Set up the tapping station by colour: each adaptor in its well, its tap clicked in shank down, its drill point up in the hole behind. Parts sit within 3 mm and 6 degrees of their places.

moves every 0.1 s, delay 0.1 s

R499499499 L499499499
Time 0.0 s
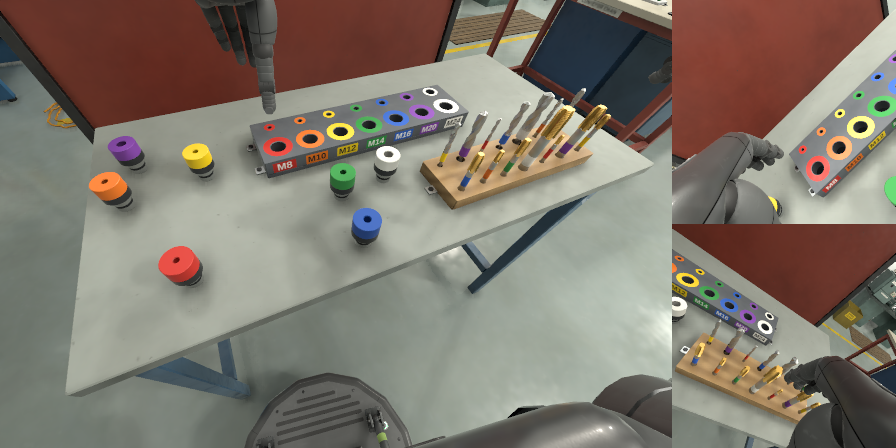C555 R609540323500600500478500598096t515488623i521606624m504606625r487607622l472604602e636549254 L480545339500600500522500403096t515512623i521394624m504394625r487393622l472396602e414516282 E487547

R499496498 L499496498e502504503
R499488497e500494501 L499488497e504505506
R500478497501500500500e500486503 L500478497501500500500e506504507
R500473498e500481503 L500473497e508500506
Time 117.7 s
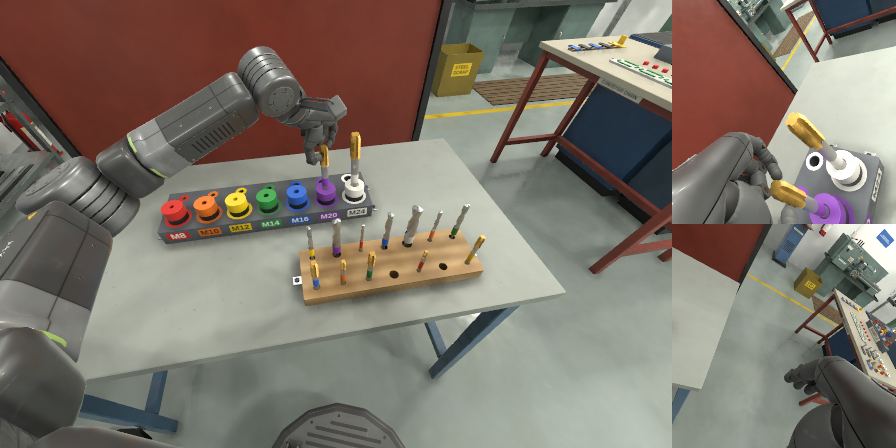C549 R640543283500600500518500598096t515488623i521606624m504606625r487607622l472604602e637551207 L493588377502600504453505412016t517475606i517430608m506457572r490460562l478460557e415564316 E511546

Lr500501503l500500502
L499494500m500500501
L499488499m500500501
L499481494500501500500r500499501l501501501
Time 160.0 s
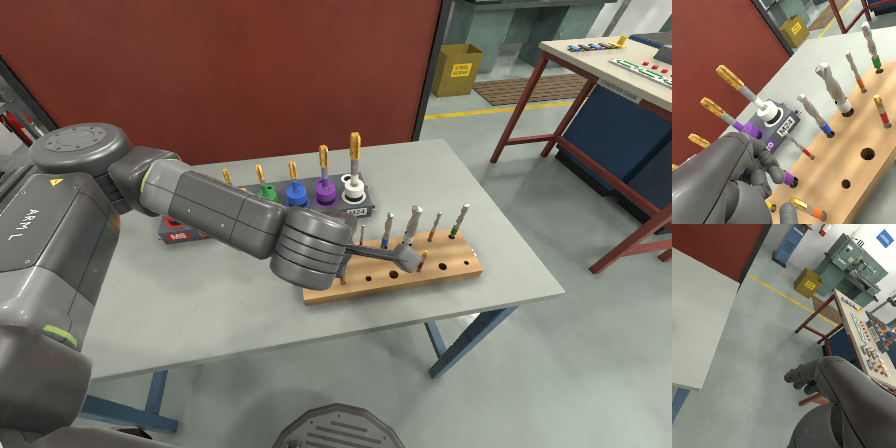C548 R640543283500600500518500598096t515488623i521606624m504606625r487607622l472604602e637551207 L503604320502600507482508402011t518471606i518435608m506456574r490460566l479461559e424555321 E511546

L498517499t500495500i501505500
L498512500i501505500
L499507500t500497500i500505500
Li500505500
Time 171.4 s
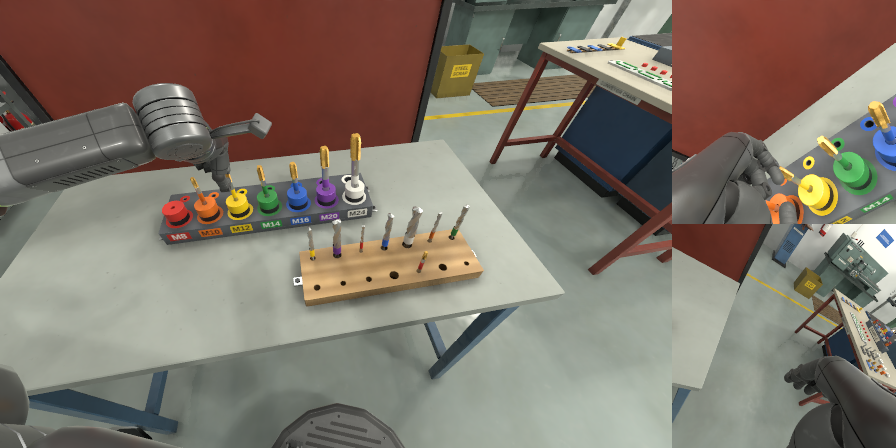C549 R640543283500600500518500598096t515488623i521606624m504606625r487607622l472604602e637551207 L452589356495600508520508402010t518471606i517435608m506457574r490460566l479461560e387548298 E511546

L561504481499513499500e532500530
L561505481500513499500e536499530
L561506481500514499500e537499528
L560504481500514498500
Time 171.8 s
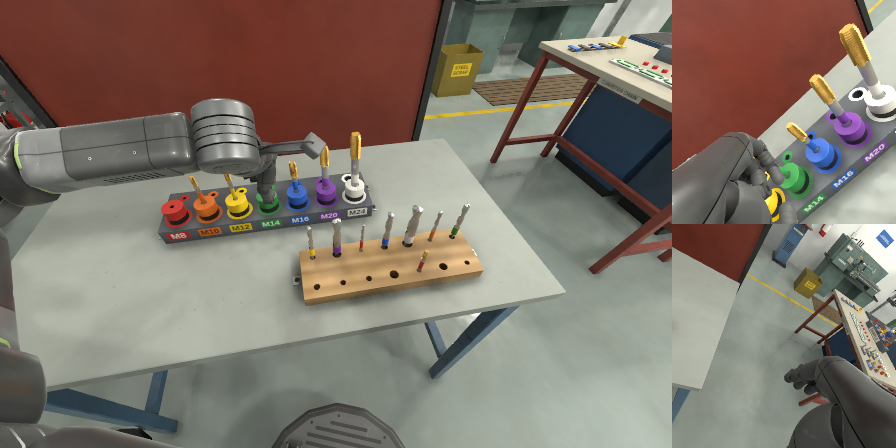C549 R640543283500600500518500598096t515488623i521606624m504606625r487607622l472604602e637551207 L475590349497600508503508400010t518471606i517435608m506457574r490460566l479461560e400547309 E511546

L560504481499513499500
L560506481499513499500
L561505481500513499500e549502522
L560504481500513498500e548501518
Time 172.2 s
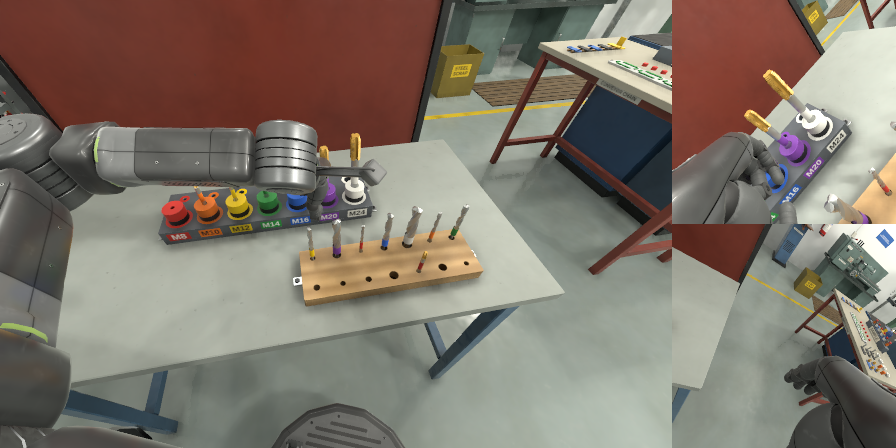C548 R640543283500600500518500598096t515488623i521606624m504606625r487607622l472604602e637551207 L498593342499600507485507401010t518471606i517435608m506457574r490460566l479461560e418549319 E511546

L560504481500513499500e551500515
L560503481500513499500e553500511
L560505481500514499500
L557505481500513498500
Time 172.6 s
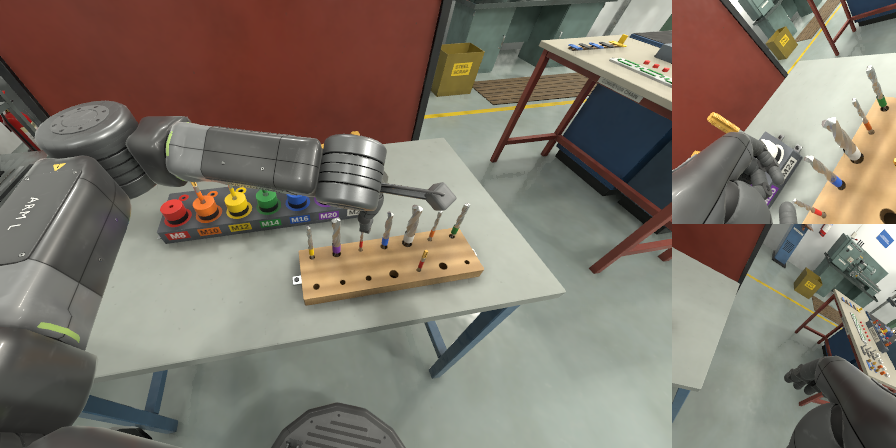C549 R640543283500600500518500598096t515488623i521606624m504606625r487607622l472604602e637551207 L522594334501600507468507405010t518471606i517435608m506457574r490460566l479461560e437549323 E511546

L553507483500512499500
L542513486500509499500
L528521491500506499500e525511499
L513523496
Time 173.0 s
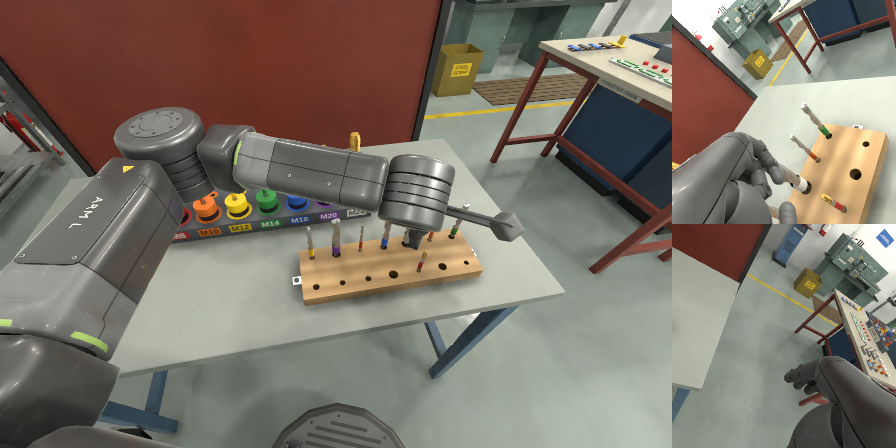C549 R640543283500600500518500598096t515488623i521606624m504606625r487607622l472604602e636551207 L541599328503600507455507411010t518471606i517435608m506457574r490460566l479461560e451553324 E511546

L504519499500501499500
L499510500
hold
hold
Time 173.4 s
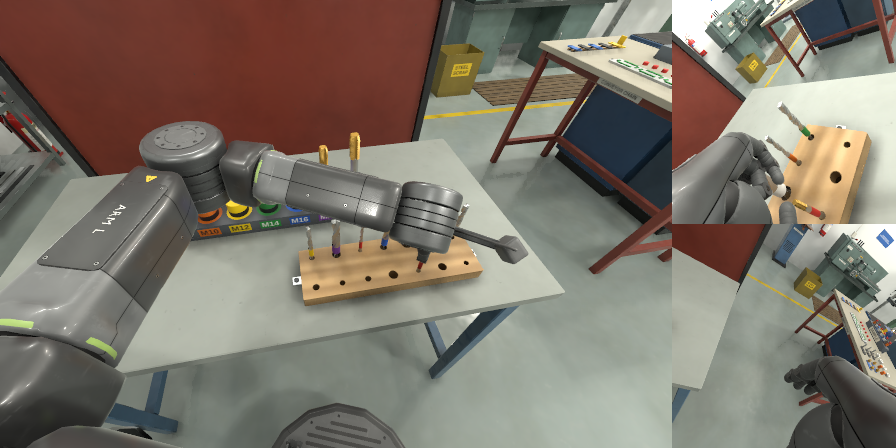C549 R640543283500600500518500598096t515488623i521606624m504606625r487607622l472604602e637551207 L543605327504600507454508412010t518471606i517435608m506457574r490460566l479461560e453555323 E511546

L499499499
hold
hold
hold
L498499500
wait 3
L498503499
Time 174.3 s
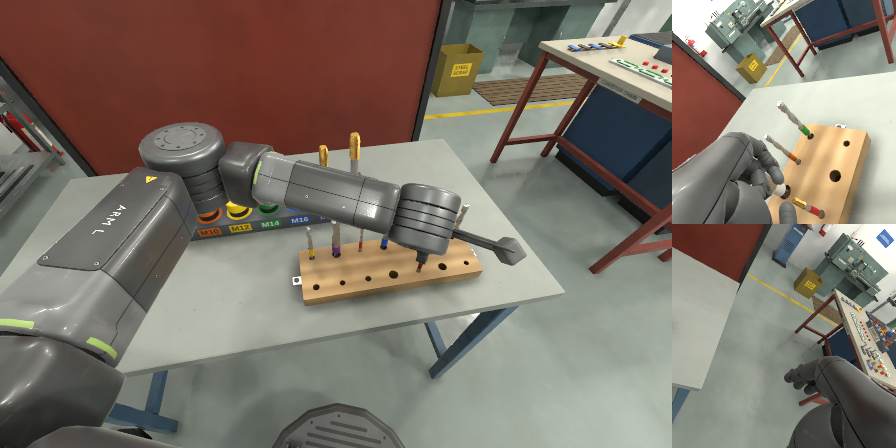C548 R640543283500600500518500598096t515488623i521606624m504606625r487607622l472604602e637551207 L543605327504600507454508412010t518471606i517435608m506457574r490460566l479461560e452555324 E511546

L498507499
L498514499
L498518500t500497500i500503500
L498518500t500495500i501505500
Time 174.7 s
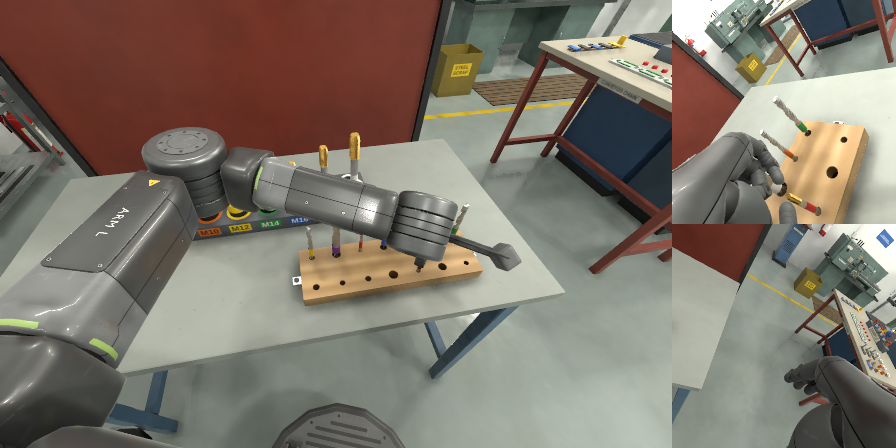C548 R640543283500600500518500598096t515488623i521606624m504606625r487607622l472604602e637551207 L543610327504600507454508412009t518470606i518436608m506457574r490460566l479461560e452558323 E511546

L498513500i501505500
L499506500i501505500
Li500505500
L499500500500501500500t500499500i500505500
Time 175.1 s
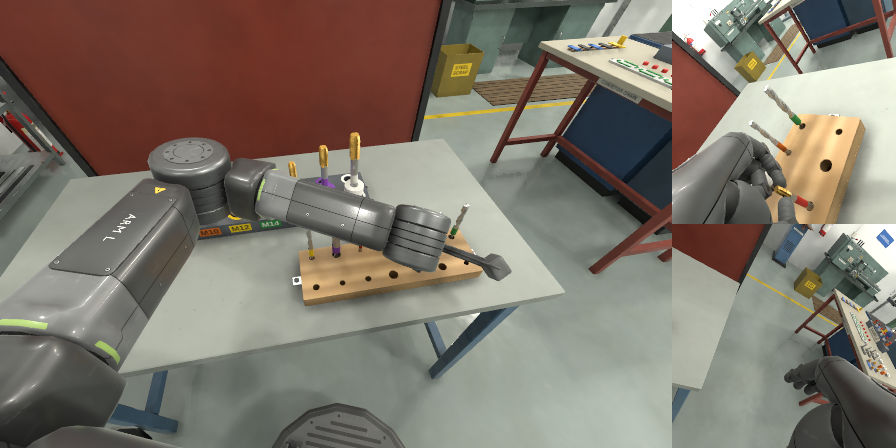C548 R640543283500600500518500598096t515488623i521606624m504606625r487607622l472604602e637551207 L543614327504600507454508412001t518466606i519442608m506457574r490460566l479461560e452561323 E511546

Lt500498500i501505500
L499499500t500497500i501505500
Lt500499499i500502498
Lt501495497i501505496m500500498r500500498l500500498
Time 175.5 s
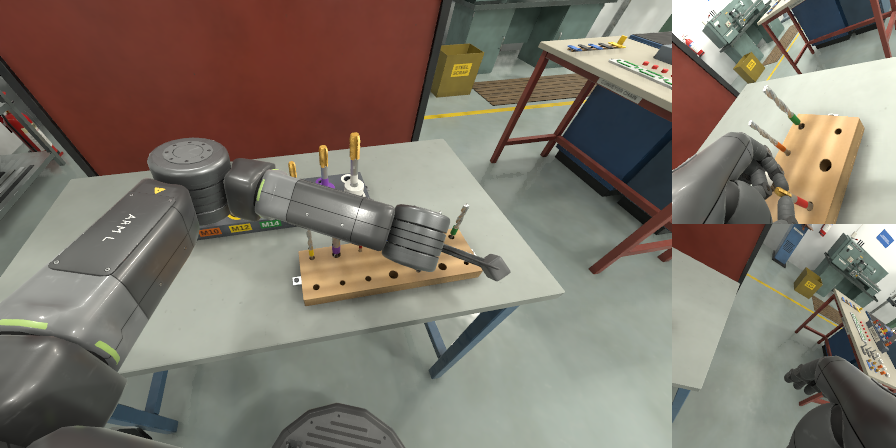C548 R640543283500600500518500598096t515488623i521606624m504606625r487607622l472604602e637551207 L543613327504600507453508412000t517465607i519446609m506457574r490460566l479461560e452561323 E511546

Lt501491494i501508493m500500497r500500497
Lt501490494i502509494m500500497r500500497l501500497
L499496500t501490495i502510495m500500497r500500497
L499490500m500500497r500500497l501499498e502492501
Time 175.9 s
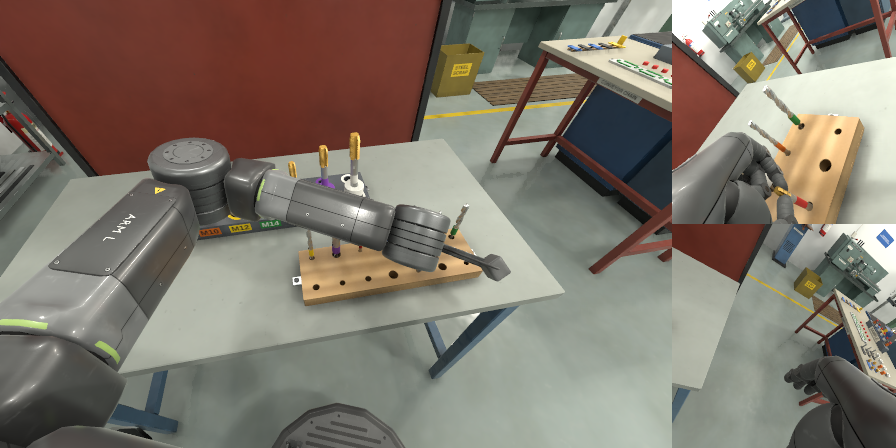C548 R640543283500600500518500598096t515488623i521606624m504606625r487607622l472604602e637551207 L543613327504600507453507412000t518464606i519446607m506456571r490460563l479461557e452561323 E511546

L499480500m500500497r500500497l500500498e502486501
L499469499m500500497r500500497l500500498e502481501
L494465498500499500500e498480501
L485472495500497500500m500500497r500499497l500499498
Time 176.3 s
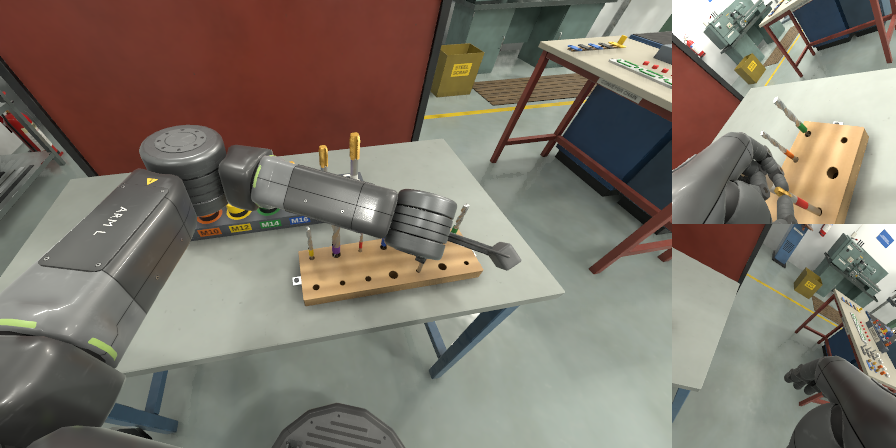C548 R640543283500600500518500598096t515488623i521606624m504606625r487607622l472604602e636551207 L542604327504600507453508412000t517464606i519447608m507456567r490460559l479460554e452554324 E511546

L473482492500494500500
L461490487500492500500m500500497l500499498
L450494484500489500500
L443495481500488500500m500499498r500499499e467496498
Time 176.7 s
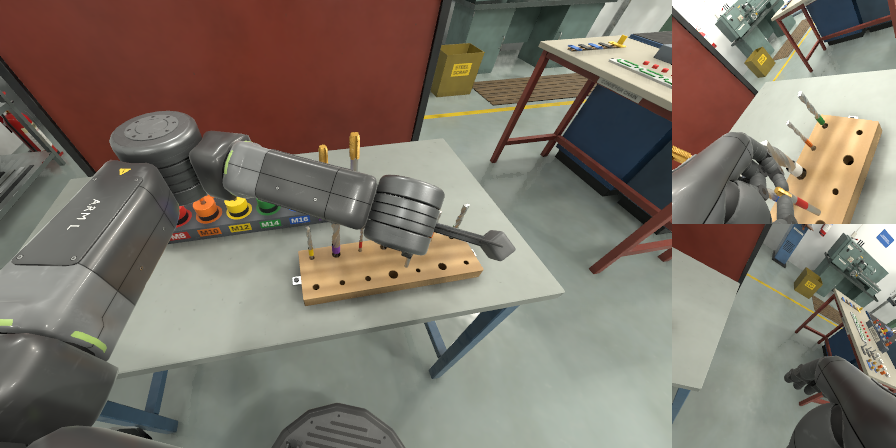C549 R640543283500600500518500598096t515488623i521606624m504606625r487607622l472604602e636551207 L529599322503600507462508408000t517464606i519447608m507456564r490459557l478459552e443552324 E511546

L440495483500487501500e465495497
L439495486500486501500e463495495
L437495492499486501500r499499499l500499499e457495491
L437494501500485500500e449485487
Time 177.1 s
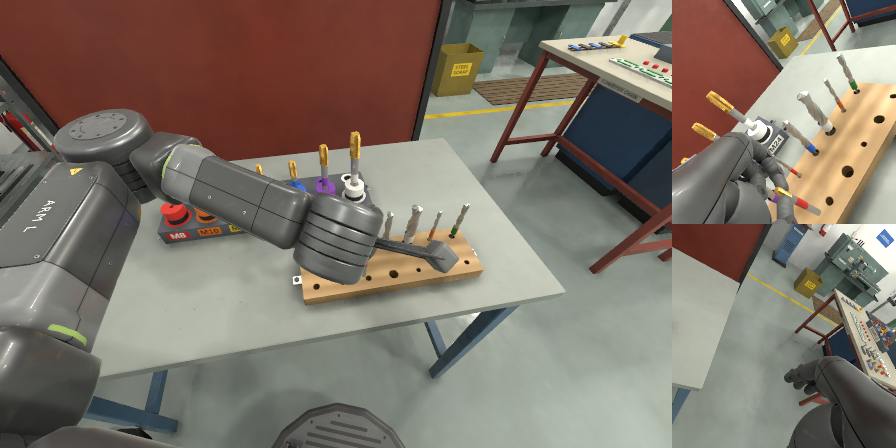C549 R640543283500600500518500598096t515488623i521606624m504606625r487607622l472604602e637551207 L507597317502600508479508403000t517464606i519447608m507455563r490458556l478459551e428550322 E511546

L438494510500485501500e447481482
L440494519500485501500e444489477
L443494524499485501500e445495473
L442495527499485500500
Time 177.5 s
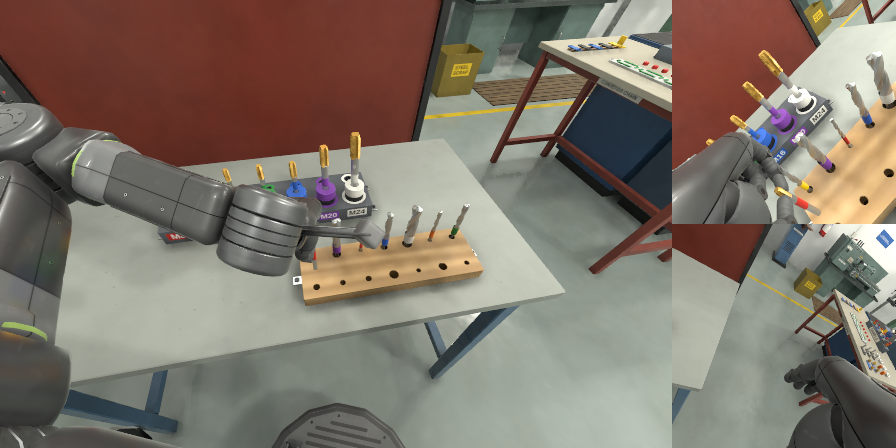C549 R640543283500600500518500598096t515488623i521606624m504606625r487607622l472604602e637551207 L484595323500600508498508400000t517464606i519447608m507455563r490458556l478458551e406546313 E511546

L444494527500485500500
L443494527500485500500
L444494528500485501500
L443494528500485501500
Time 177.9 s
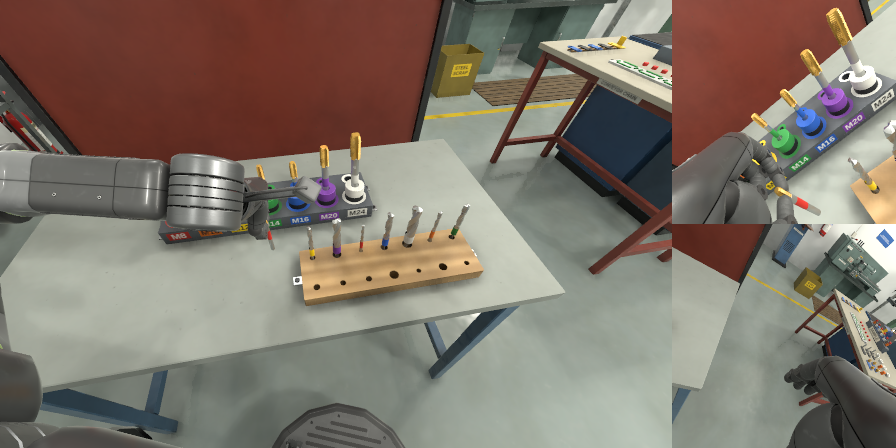C548 R640543283500600500518500598096t515488623i521606624m504606625r487607622l472604602e637551207 L463593333499600507518507402000t517464606i519447608m507455563r490458556l478458551e389547300 E511546

L443495528500485500500e469500465
L443494528500485500500
L443494528500485500500
L443493528500485500500
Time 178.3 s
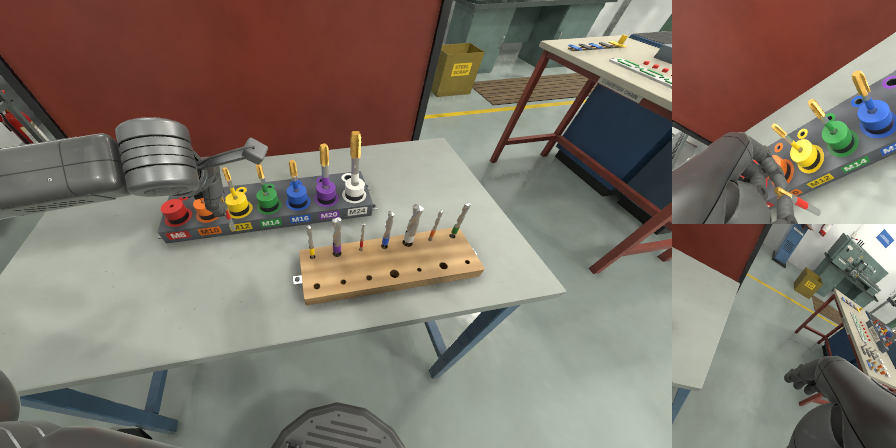C549 R640542283500600500518500598096t515488623i521606624m504606625r487607622l472604602e637551207 L442590344497600507537507407000t517464606i519447608m507455563r490458556l478458551e379547287 E511546

L443494528501485500500
L444494527501485501500t503489494r500499500
L445495527501485501500
L448495525500486501500
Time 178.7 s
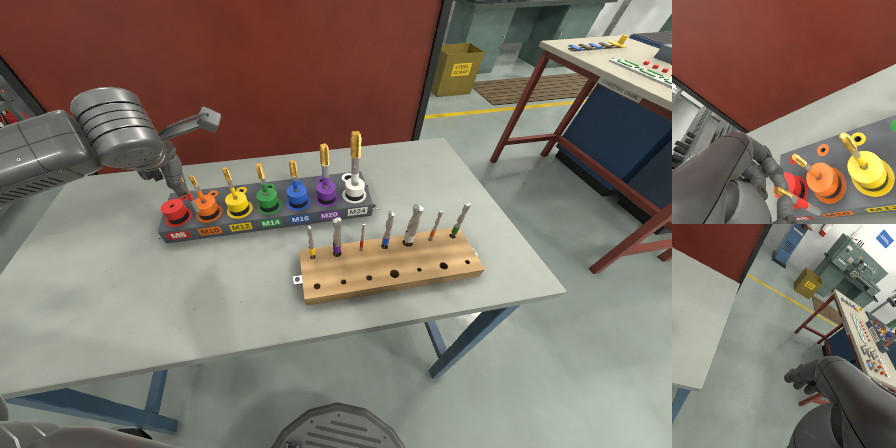C549 R640542283500600500518500598096t515488623i521606624m504606625r487607622l472604602e637551207 L420588354496600506554508416000t518464606i519447608m507455563r490457556l478458551e374549280 E511546

L455498522500488500500
L465502517500491500500
L477507511500494500500
L489511506
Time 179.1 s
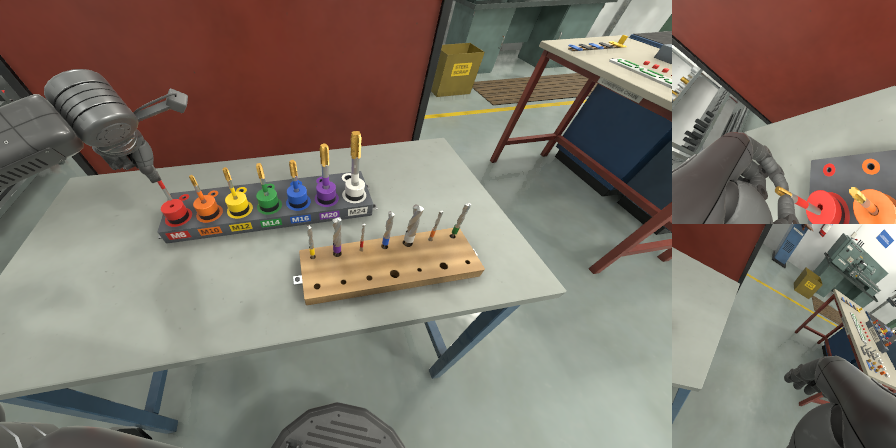C549 R640542283500600500518500598096t515488623i521606624m504606625r487607622l472604602e637551207 L406588361495600505565507424000t519464606i519447608m507455563r490457556l478458551e374549278 E511546

L496511502
L500507501
L500501501501499500500
hold
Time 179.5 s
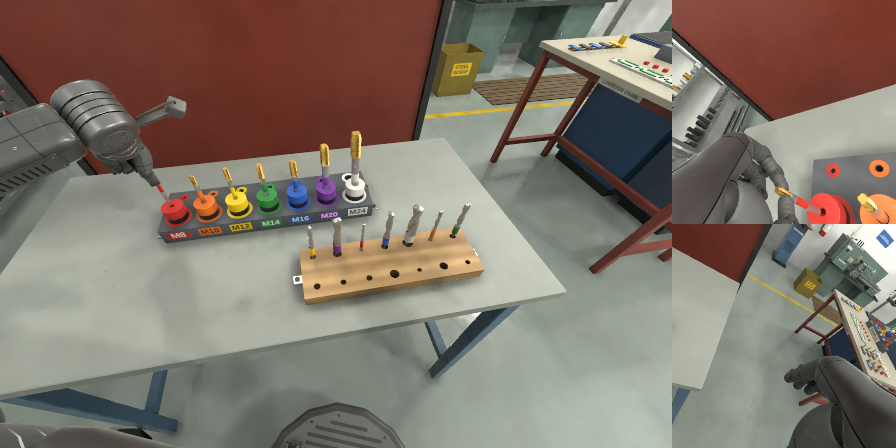C549 R640542283500600500518500598096t515488623i521606624m504606625r487607622l472604602e637551207 L405591361495600506565507425000t519464606i519447608m507455563r490457556l478458551e373550278 E511546

hold
L501502501
L501505502
L500507502
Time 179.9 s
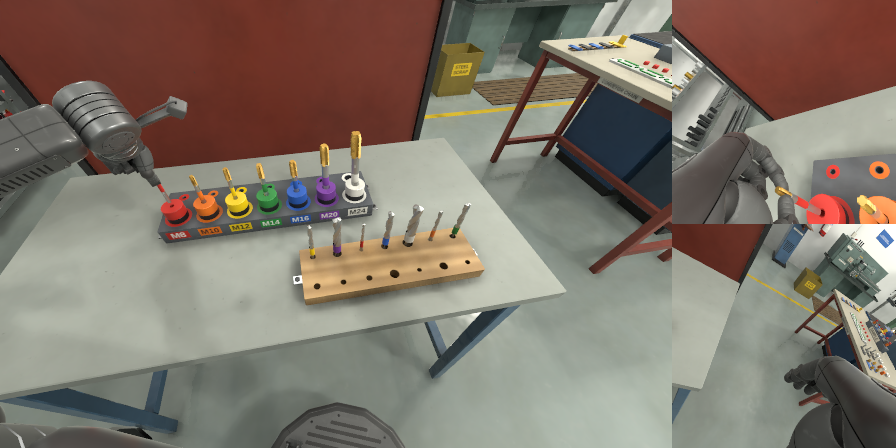C549 R640542283500600500518500598096t515488623i521606624m504606625r487607622l472604602e637551207 L405592362495600506566508425000t519464606i519447608m507455563r490457556l478458551e374550279 E511546

L500507501
L499508500
L500510500
L499511500
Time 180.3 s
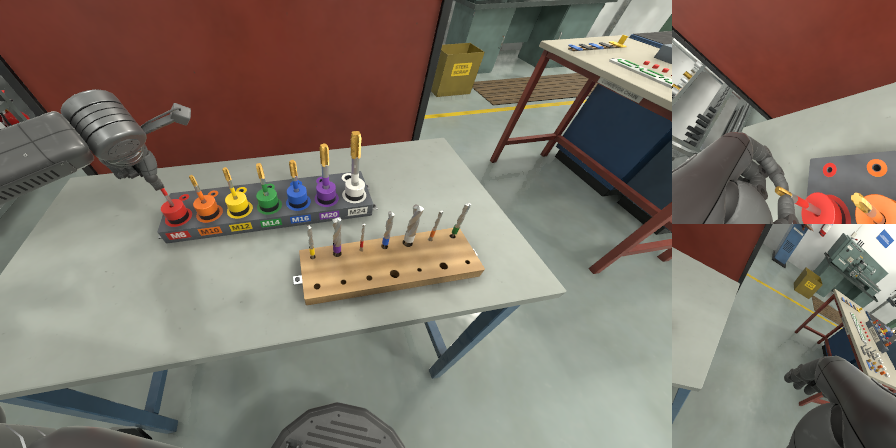C549 R640542283500600500518500598096t515488623i521606624m504606625r487607622l472604602e637551207 L405595362495600506566508425000t519464605i519446608m507455563r490457556l478458551e374551279 E511546

L500513500t501490495
L499513500
hold
hold
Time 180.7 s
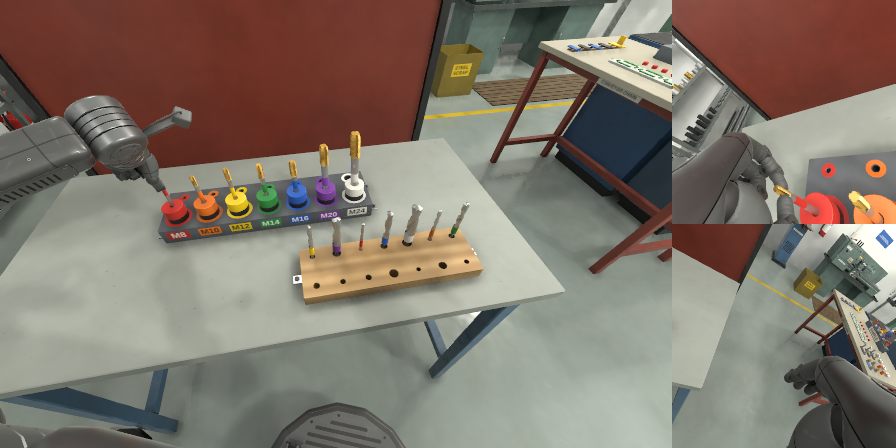C548 R640543283500600501518499598096t515488623i521606624m504606625r487607622l472604602e637551208 L405595363495600508566509425000t518464605i519446606m507455563r490457556l478458551e373551279 E511546

L498507500
L498502500
L499494500
L499488500
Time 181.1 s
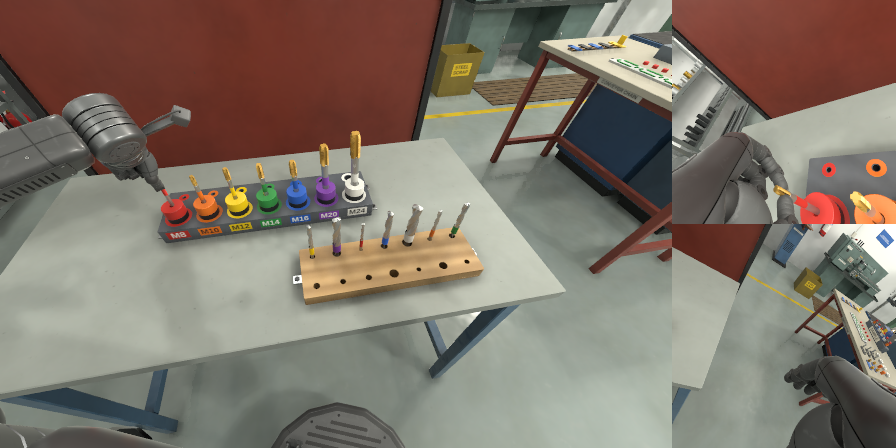C549 R640542283500600500518500598096t515488623i521606624m504606625r487607622l472604602e637551207 L405595362495600506566508425000t518464605i519447607m507455563r490457556l478458551e373551279 E511546

L500485500e499493499
L500489500
L500496500
L500502501
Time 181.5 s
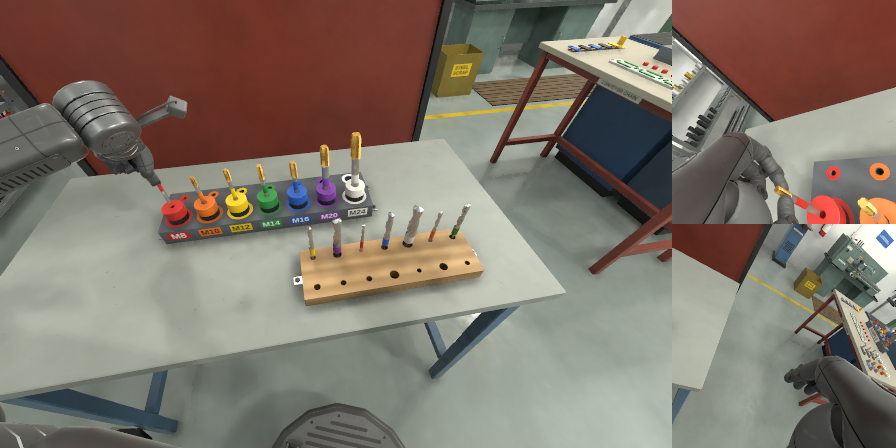C548 R640543283500600500518500598096t515488623i521606624m504606625r487607622l472604602e637551207 L405591362495600506566508425000t518464606i519447608m507455563r490457556l478458551e374550279 E511546

hold
hold
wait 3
L500500500
hold
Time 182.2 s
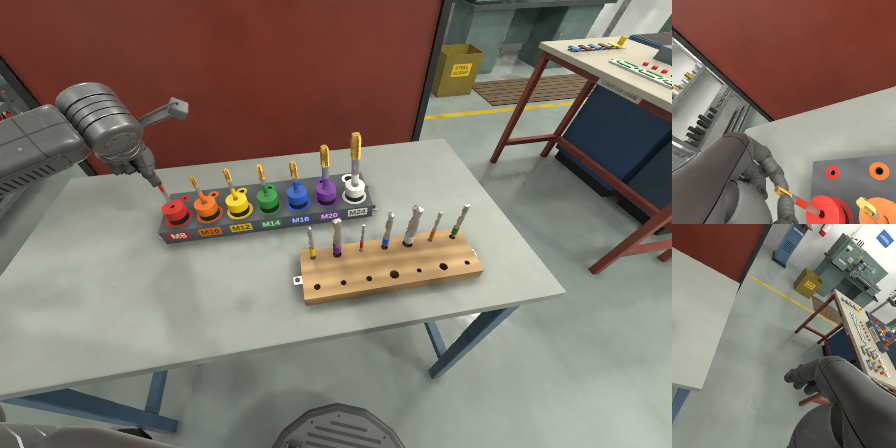C549 R640543283500600500518500598096t515488623i521606624m504606625r487607622l472604602e637551207 L405592362495600506566508425000t518464606i519447608m507455563r490457556l478458551e374550279 E511546

L501500500
hold
hold
L499503501
L499506501
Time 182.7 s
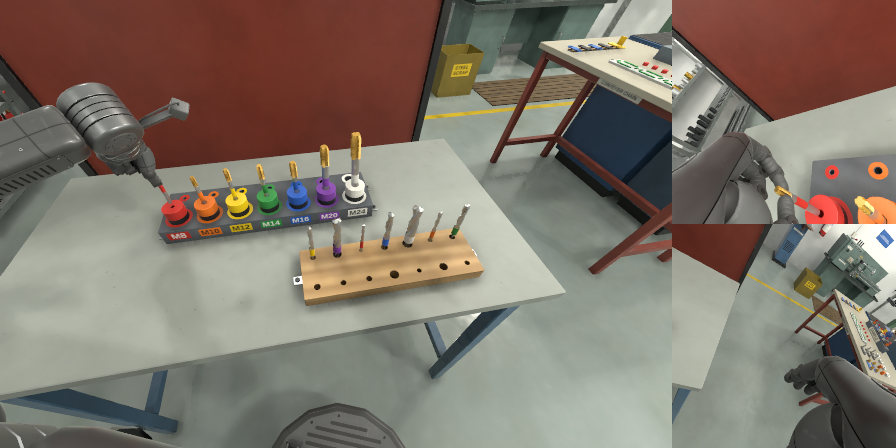C549 R640543283500600500518500598096t515488623i521606624m504606625r487607622l472604602e637551207 L405592362495600506566508425000t518464606i519447608m507455563r490457556l478458551e374550279 E511546

L498508501
L499508501
L499509500
L499511500501500499500
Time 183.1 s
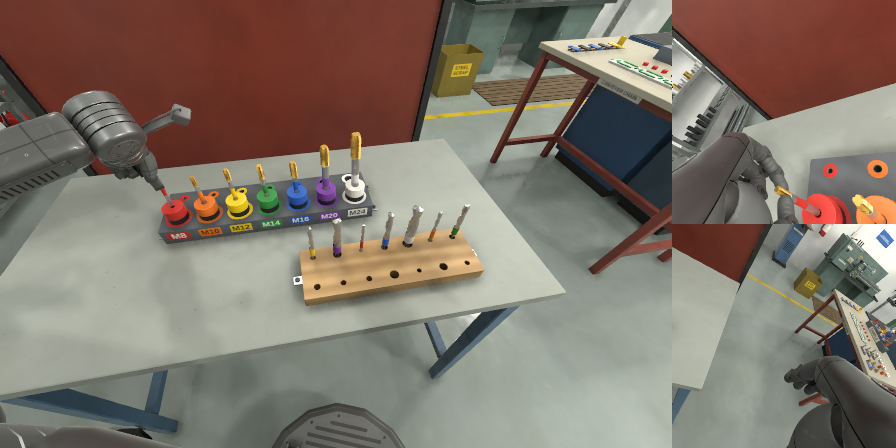C549 R640543283500600500518500598096t515488623i521606624m504606625r487607622l472604602e637551207 L405596362495600506566508425000t518464606i519447608m507455563r490457556l478458551e374551279 E511546

L499511499
L499511499501501498500
hold
L499503500
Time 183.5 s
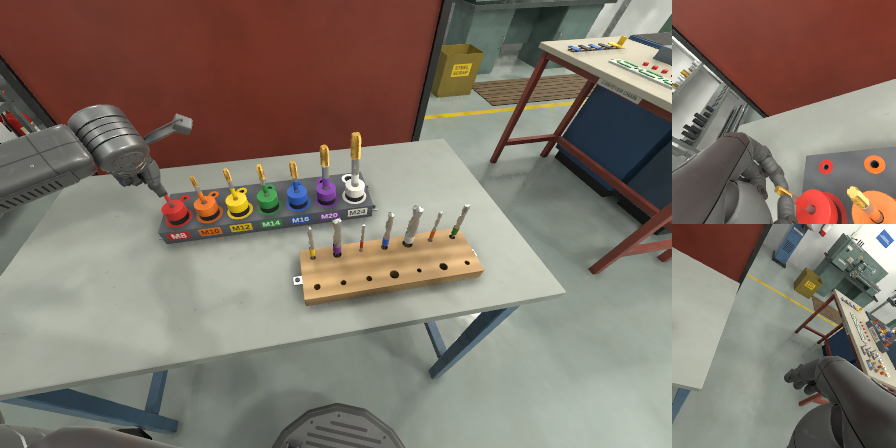C549 R640543283500600500518500598096t515488623i521606624m504606625r487607622l472604602e637551207 L405600362497600507565507425000t518464606i519447608m507455563r490457556l478458551e373551277 E511546

hold
hold
L500503500t501482489i503516488m500500501r500500501l501501501
L501508500t503474481i505523480
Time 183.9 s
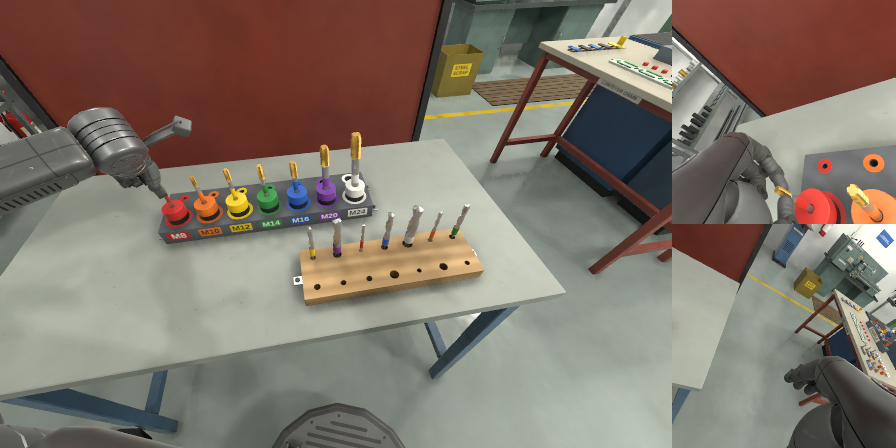C549 R640543283500600500518500598096t515488623i521606624m504606625r487607622l472604602e637551207 L405600362497600507565507425000t518464606i519447608m507455563r490457556l478458551e373551277 E511546

L501514499t504472479i506525478
L501517499t504471478i506526477r500500499
L501520498m500500499l500499499
L501522499499500500500
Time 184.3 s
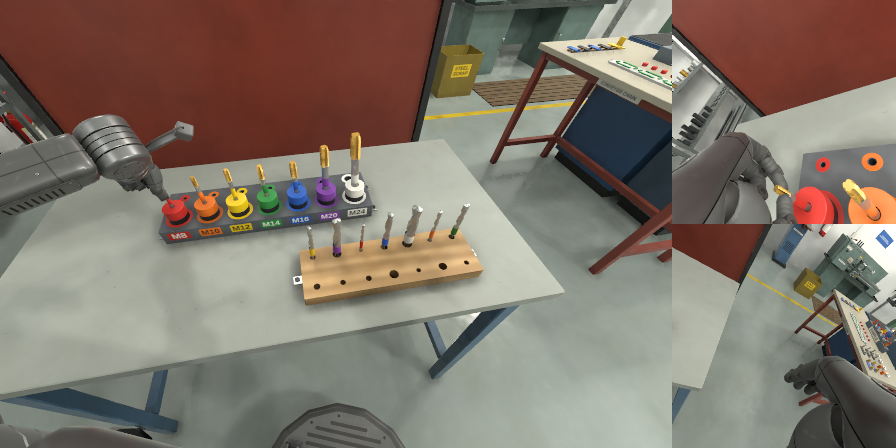C548 R640543283500600501518499598096t515488623i521606624m504606625r487607622l472604602e637551208 L405602363497600509566509425000t518462605i519444607m507455563r490457556l478459551e372552278 E511546

L500522500t505473481i507528479
L500521500
hold
hold
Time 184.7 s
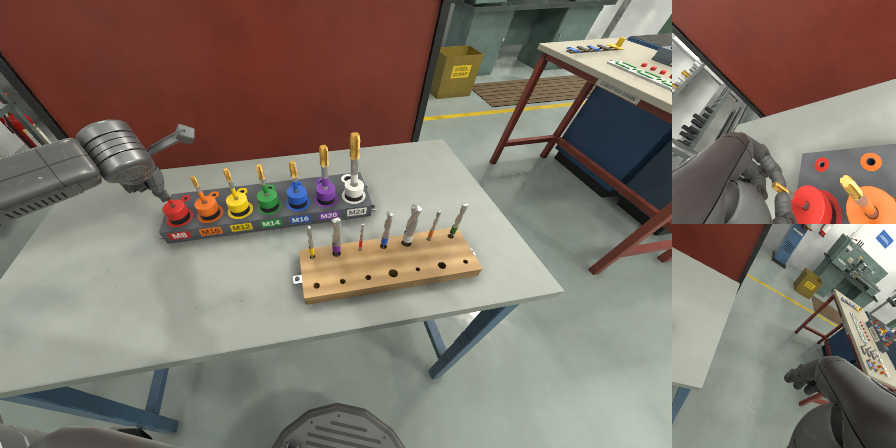C548 R640543284500600501518499598096t515488623i521606624m504606625r487607622l472604602e637551209 L405602363497599511566510425000t517461603i519443605m507455563r490457556l478458551e372553279 E511546

hold
L500517500
L499514500
L499507501
L499500501497500500500
